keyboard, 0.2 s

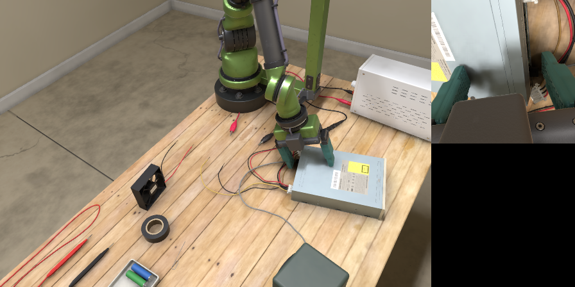R 158 646 559, 33 94 -12, -88 35 32, 88. Camera 1444, -8 71 70, 99 11 0

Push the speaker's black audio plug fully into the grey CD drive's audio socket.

> f5 x4
